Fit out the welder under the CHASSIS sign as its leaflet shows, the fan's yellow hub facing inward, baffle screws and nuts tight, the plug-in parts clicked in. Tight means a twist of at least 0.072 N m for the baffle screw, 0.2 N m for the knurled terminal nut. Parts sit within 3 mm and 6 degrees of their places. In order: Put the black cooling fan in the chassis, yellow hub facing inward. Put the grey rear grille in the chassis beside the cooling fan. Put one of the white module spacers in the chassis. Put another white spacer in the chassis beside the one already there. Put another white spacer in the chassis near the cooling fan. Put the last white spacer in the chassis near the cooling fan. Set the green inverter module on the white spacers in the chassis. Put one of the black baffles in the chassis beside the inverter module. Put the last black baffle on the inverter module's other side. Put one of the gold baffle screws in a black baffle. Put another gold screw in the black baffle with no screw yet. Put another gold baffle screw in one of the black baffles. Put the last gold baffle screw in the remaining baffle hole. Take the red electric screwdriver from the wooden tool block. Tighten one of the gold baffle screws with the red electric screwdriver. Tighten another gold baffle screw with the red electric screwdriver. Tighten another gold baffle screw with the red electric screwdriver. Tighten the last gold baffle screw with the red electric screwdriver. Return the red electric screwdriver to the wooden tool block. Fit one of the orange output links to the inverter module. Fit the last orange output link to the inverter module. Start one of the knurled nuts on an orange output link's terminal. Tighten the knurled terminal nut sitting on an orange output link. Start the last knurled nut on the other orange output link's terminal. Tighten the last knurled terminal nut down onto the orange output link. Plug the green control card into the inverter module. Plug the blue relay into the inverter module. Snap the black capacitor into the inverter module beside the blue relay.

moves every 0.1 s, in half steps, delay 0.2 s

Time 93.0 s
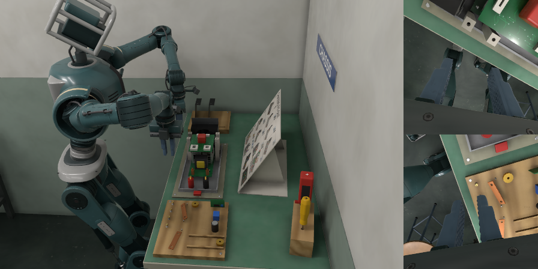C531 R461699557500600501599500486018e454617487 L465708629500600501523501403046e442633698

hold
L502502501
hold
hold
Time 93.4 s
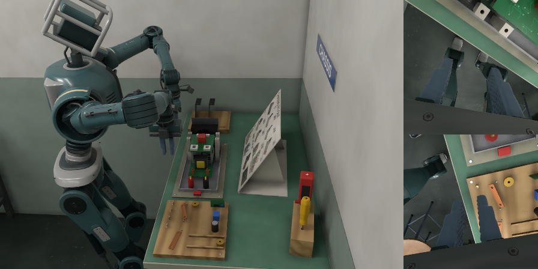C531 R461699558500600501599500489018e455617488 L463709630499600501526501403046e440633698

hold
hold
L504500516500486500540
L509498534500468500540
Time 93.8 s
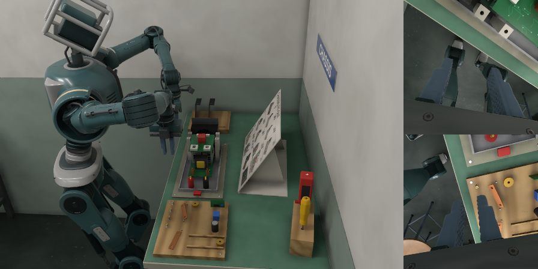C531 R460699558500600501599500489018e455617488 L462709630499600501526501403046e440633698

L514496552501452498540
L516496561501444498535
L516496567501440498500
L518496568501440498500
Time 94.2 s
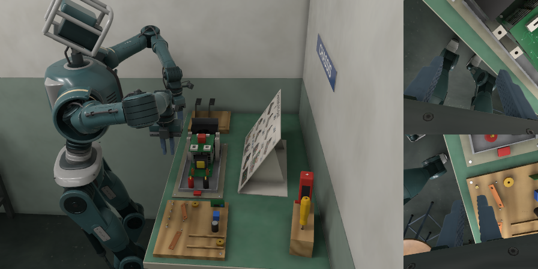C531 R460699558500600501599500489018e455617488 L465708640500600501555501417077e433633705

L518496568500440500500e458500529
L518498568500440500500e459496526
L516502567502440499500
L516506565502440501500
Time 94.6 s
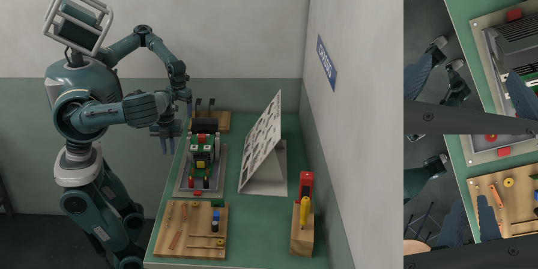C531 R460699558500600501599500489018e455617488 L469707655501600501586500450094e423634712

L518508566502438501500
L516510567502440501500
L516512567502440501500
L516512567500440500500
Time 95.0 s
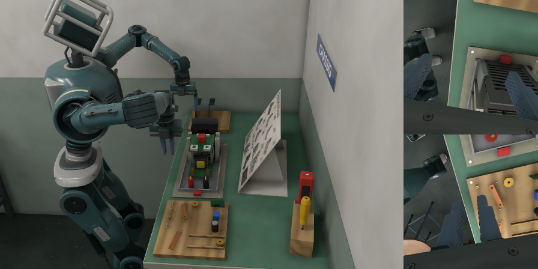C531 R460699558500600501599500489018e455617487 L472709669500600502600500493094e417636716

L516512567500440500500
L518512568502440501500
L516512565502440501500e491498504
L516512565502440501500
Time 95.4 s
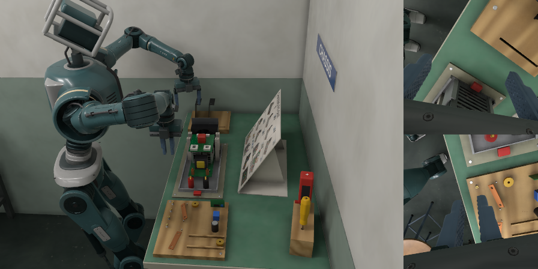C531 R460699558500600501599500489018e455617487 L475711684498600502592501538094e412638718

L518512568502440499500
L516514567502440501500
L518512568502440501500
L516512565500440500500
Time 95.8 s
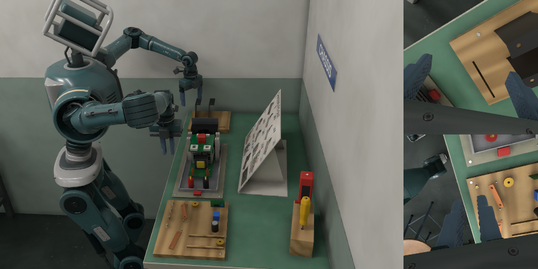C531 R460699558500600501599500489018e455617488 L479714698497600502566500575094e411639718

L516512565500440500500
L515512563502444501500
L514510552502454501500
L510506538502466499500
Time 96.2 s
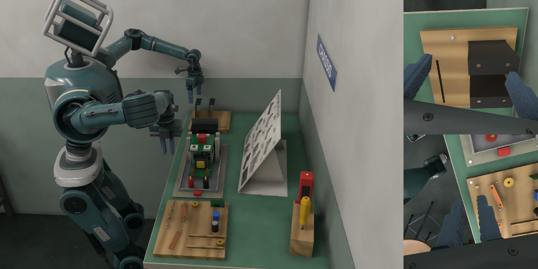C531 R460699558500600501599500489018e455617488 L482717712496600501527500596094e412641718

L505502520502482499500
L502500507500494500500
hold
hold
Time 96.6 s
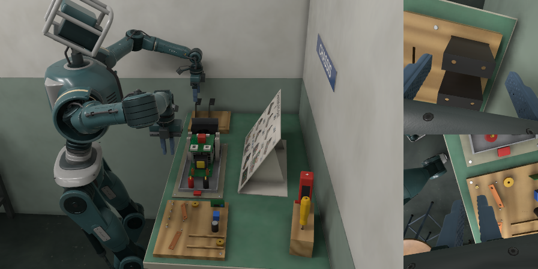C531 R460699558500600501599500489018e455617488 L483718717496600501510499599094e413641718

L494522498
L488544499502502501500
L487548500e502508499
L492542500
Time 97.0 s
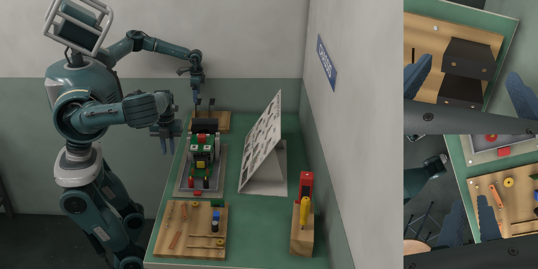C531 R460699558500600501599500489018e455617488 L482722717496600502511499599094e413643718

L496538499
L498534499
L500520500
L500506500
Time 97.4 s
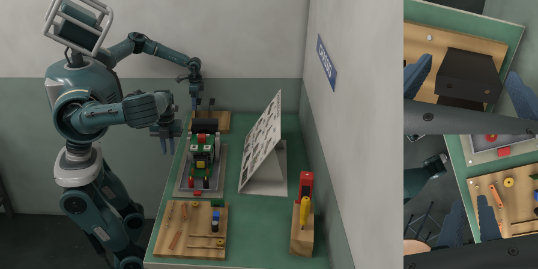C531 R460699558500600501599500489018e455617488 L481731717495600502511499599094e415645717

hold
L500498500501500498460
L500500500500500500460
L500500500500500500460
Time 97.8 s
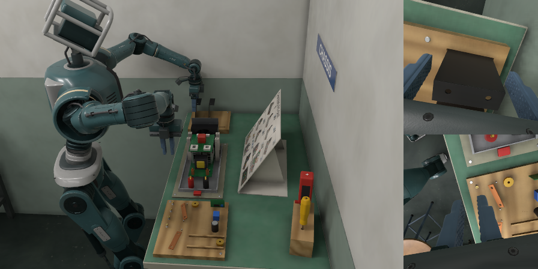C531 R460699558500600501599500489018e455617488 L481731717496600502512498599093e415645717

L500500500500500500460
L500500500500500500460
L500500500500500500490
L500500500500500500490
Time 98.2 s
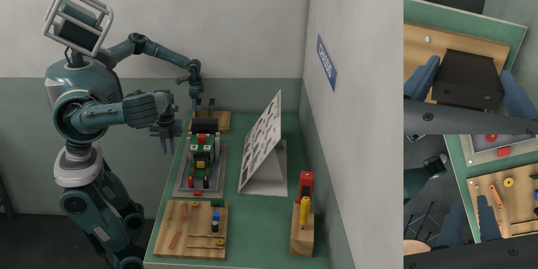C531 R460699558500600501599500489018e455617488 L481732717496600502511498599075e415645717

L500500500500500500490
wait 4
L500476500
L501452496
L499442481
L497446460
L495454432
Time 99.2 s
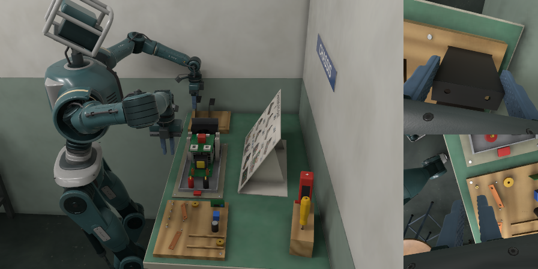C531 R460699558500600501599500489018e455617488 L481725716496600502511498599075e413643718

L493460408498500499500
L490464397e507482496
L488466397499500498500e515478492
L489466395
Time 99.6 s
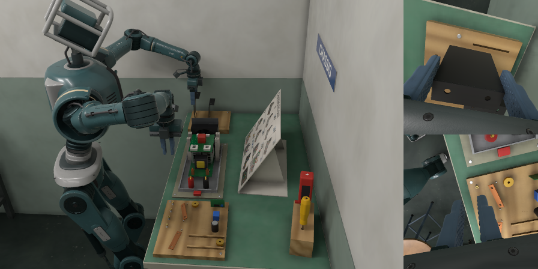C531 R460699558500600501599500489018e455617488 L480715701497600502511498599075e412639718

L488466397
L490464397
L491464395
L491466395498500499500e544472471
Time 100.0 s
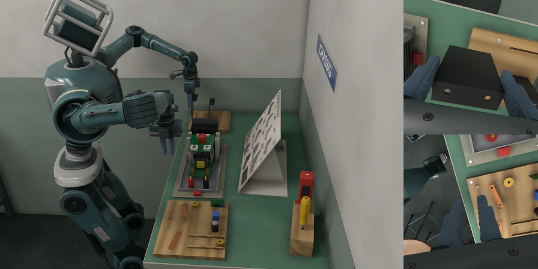C531 R460699558500600501599500489018e455617488 L478708678498600502511498599075e418635715

L490468397499500498500
L491468395
L489472395
L489478395
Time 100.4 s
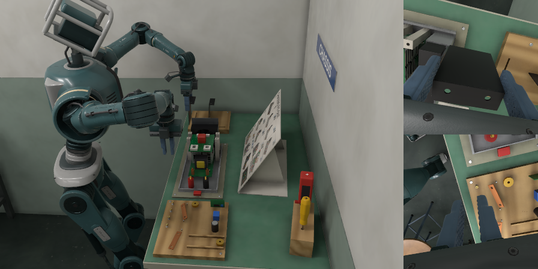C531 R460699558500600501599500489018e455617488 L476700655500600502511498599075e428629708

L490486399
L492500419499500498500
L497510447e529494465
L498508477
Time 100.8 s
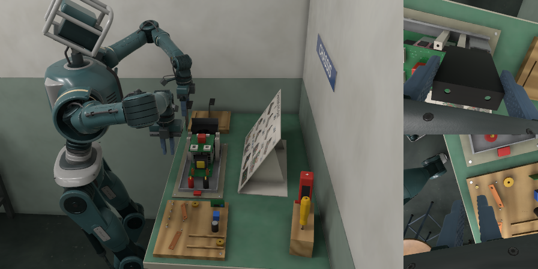C531 R460699558500600501599500489018e455617488 L474696633500600502511498599075e440626696

L500502494
hold
hold
L498522501
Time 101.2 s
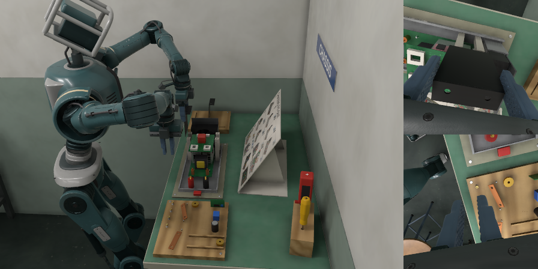C531 R460699558500600501599500489018e455617488 L474698628501600501511499599075e441626694

L496546501499500498500
L498570501
L502578501
L502574501
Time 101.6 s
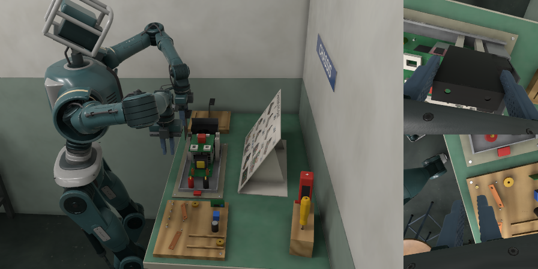C531 R460699558500600501599500489018e455617488 L473707628502600501511499599075e443630694

L502562501
L502550501
L504540499e509516492
L504522499
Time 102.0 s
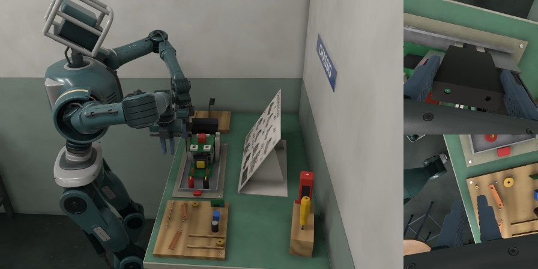C531 R460699558500600501599500489018e455617487 L474721629502600501511499599075e445638693

L500508500
hold
hold
L500506500
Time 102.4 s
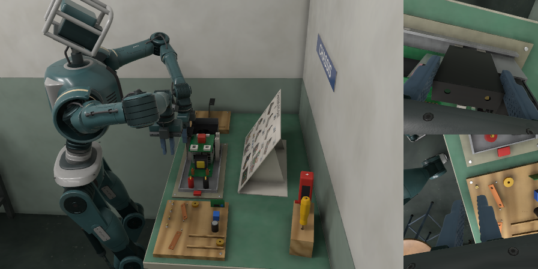C531 R460699558500600501599500489018e455617488 L474724629502600501511499599075e446639692

L501514498
L501520498
L500522500
hold
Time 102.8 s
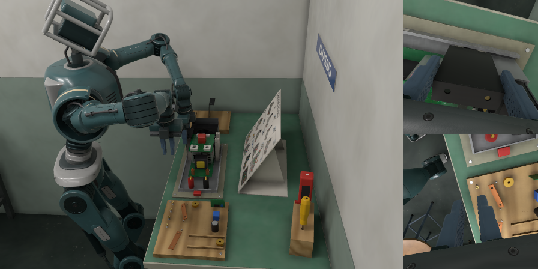C531 R460699558500600501599500489018e455617488 L474726628502600501511499599075e446640691

L500504500
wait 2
L500500500500500500510
L500500500500500500509
hold
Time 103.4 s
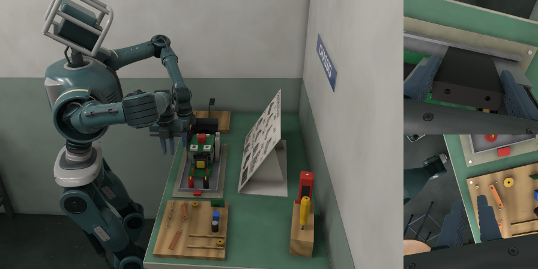C531 R460699558500600501599500489018e455617488 L474728628502600501511499599075e447641691

hold
L500486500
L500458500
L501430504
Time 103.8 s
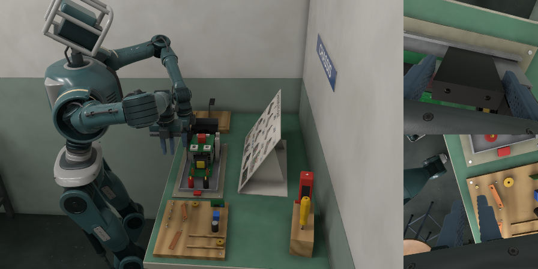C531 R460699558500600501599500489018e455617488 L474728628502600501511499599084e447641691

L503412511
L509418532e469452528
L519440564499500502500
L524470588
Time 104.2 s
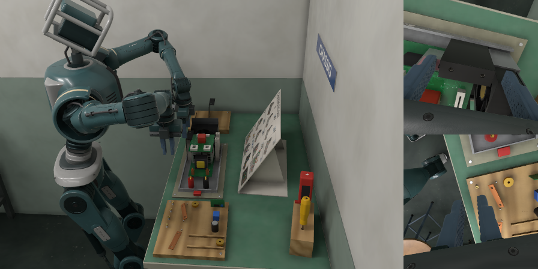C531 R460699558500600501599500489018e455617488 L474712630503600501511499599084e442632696

L530488603501500502500
L532498605501500502510
L533500608
L531504607501500502500
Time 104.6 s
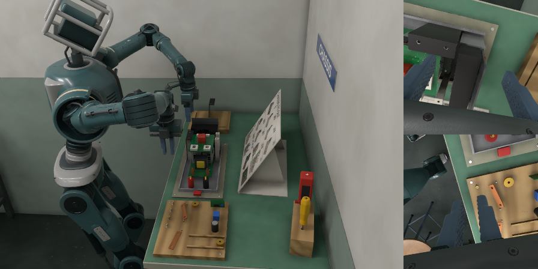C531 R460699558500600501599500489018e455617488 L480706650501600501511499599084e431632706

L531510609
L532518605e478512517
L532524605502500501500e486512511
L532526605e494510505
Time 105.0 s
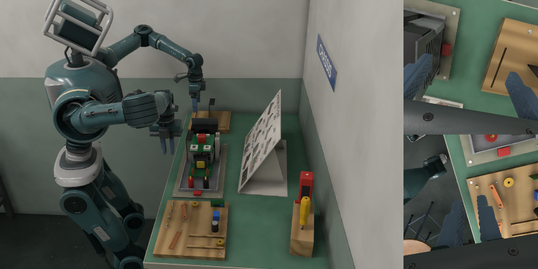C531 R460699558500600501599500489018e455617488 L486708673499600501511499599094e424635711

L530528605501498502500e499518502
L532526603e507520498
L532528603502500501500
L529524592
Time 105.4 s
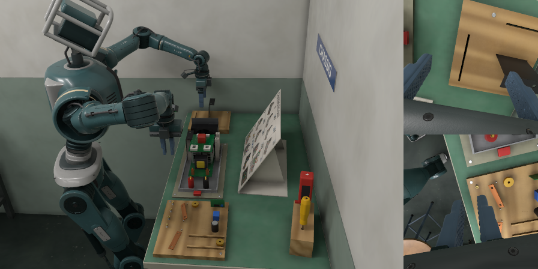C531 R460699558500600501599500489018e455617488 L493713696497600501511500599094e424639712

L521518571502500501500
L514510546
L507504519
hold
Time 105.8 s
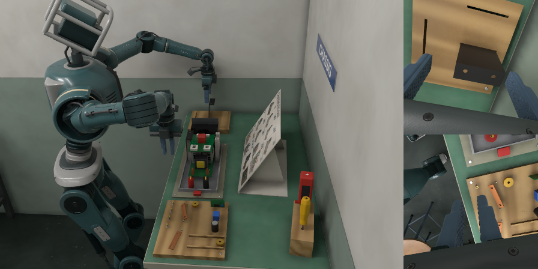C531 R460699558500600501599500489018e455617488 L498718714496600501511499599094e428643710

hold
L500500500
L500512500
L502532501
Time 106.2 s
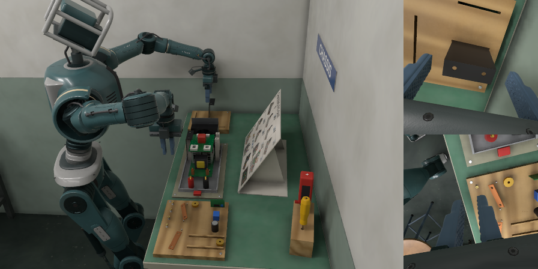C531 R460699558500600501599500489018e455617488 L499718715496600502511499599094e428643710

L502544501
L499544502
L499538502
L498534499
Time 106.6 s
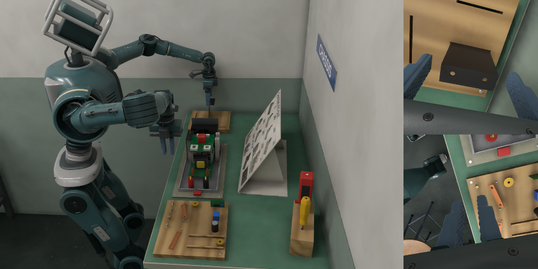C531 R460699558500600501599500489018e455617488 L499725715496600502511499599094e430647708

L500526500
L500514500
hold
hold
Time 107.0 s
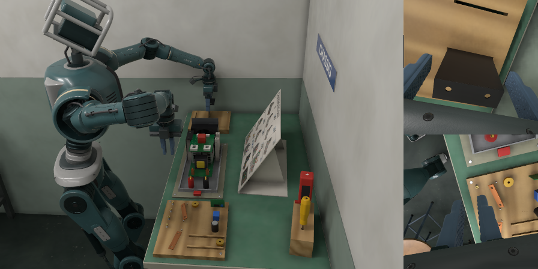C531 R460699558500600501599500489018e455617488 L499732715496600502511499599094e431649707

L500498500500502500460
L499500502500500500460
L500500500500500500460
L500500500500500500460
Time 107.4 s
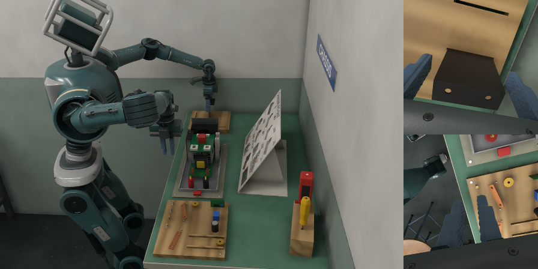C531 R460699558500600501599500489018e455617488 L499731715496600502512499599086e431649708

L500500500500500500490
L500500500500500500490
L500500500500500500490
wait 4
L500476500
L501450496500502500500
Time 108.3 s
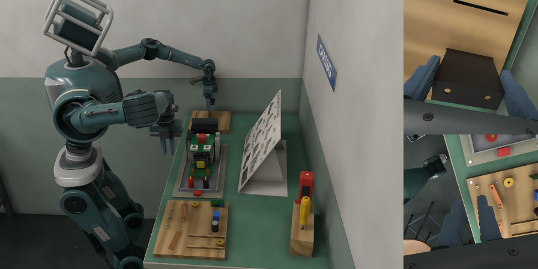C531 R460699558500600501599500489018e455617488 L499732715496600502511499599075e431649708

L504440487500514500500
L506444473500528500500
L507456456500544500500
L507462440500558500500e506472495
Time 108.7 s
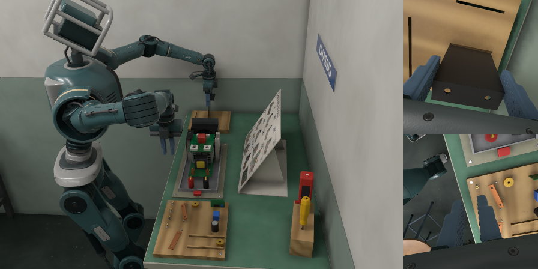C531 R460699558500600501599500489018e455617488 L499722713497600502518499598075e429644709

L507466433500564500500
L507464433500564500500
L506466435500564500500
L509464434500564500500
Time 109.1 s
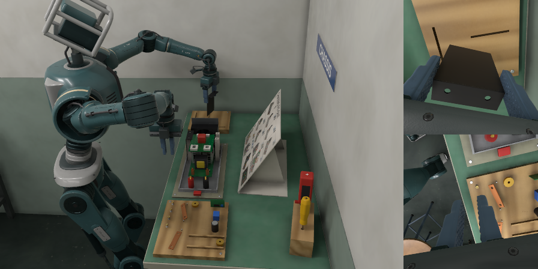C531 R460699558500600501599500489018e455617488 L501713701498600503558498582075e430639708

L508466436500562500500
L508466436500564500500
L509466434500564500500
L507466433499564502500
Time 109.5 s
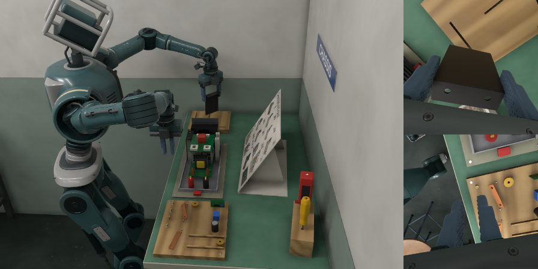C531 R460699558500600501599500489018e455617488 L502706687500600504589498546075e432636706

L507464433499566502500
L506466435500564500500e521482477
L509466434498564499500e522482475
L509466434498564501500e523480471
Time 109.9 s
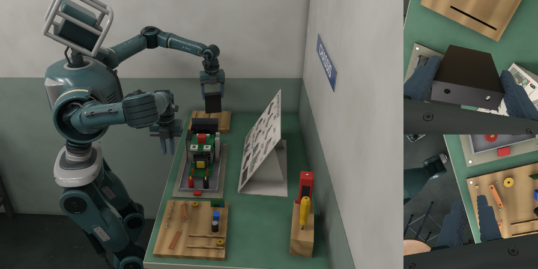C531 R460699558500600501599500489018e455617488 L504698672501600504600499498075e437633701

L508466436499562502500e521482471
L506466435500564500500e524488469
L506474435500564500500
L507482433500566500500
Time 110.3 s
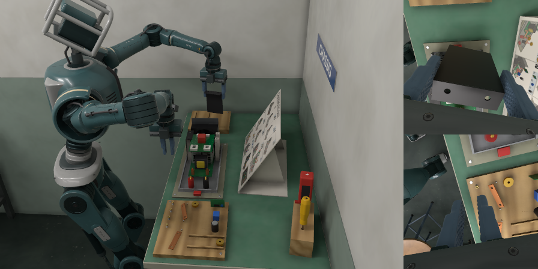C531 R460699558500600501599500489018e455617488 L506691658501600503588500452075e442629695

L508492436499564502500
L508500436499564502500
L507504433499564502500
L508508436500564500500
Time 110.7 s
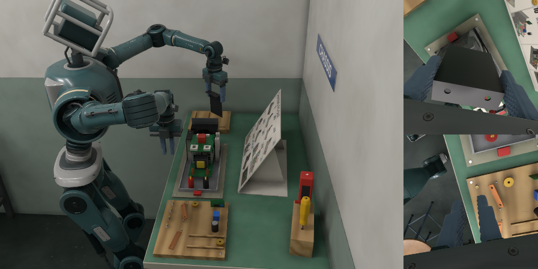C531 R460699558500600501599500489018e455617488 L508687644501600502555501416075e448629687

L508522436500564500500
L508538438500562500500
L505542454500546500500
L503538470500532500500
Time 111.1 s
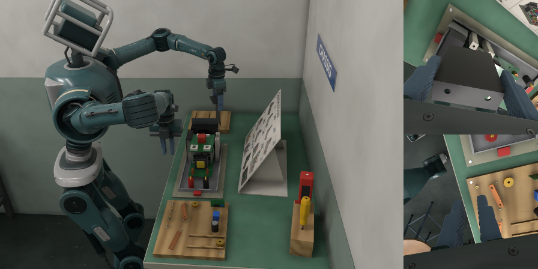C531 R460699558500600501599500489018e455617488 L509691630501600501510501400075e453633678

L502522486500516500500
hold
hold
hold
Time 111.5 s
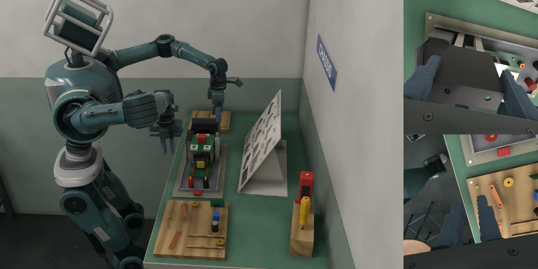C531 R460699558500600501599500489018e455617488 L510698624501600501489501401075e455636675

L503520503499500504500
L505544506500500506500e508518488
L503570505
L501580502
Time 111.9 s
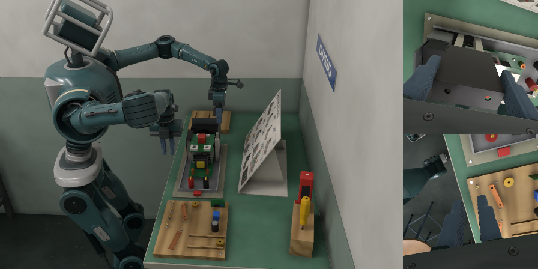C531 R460699558500600501599500489018e455617488 L511702624498600501489501401075e456638673

L500578500
L500566500
L498554501
L496544501
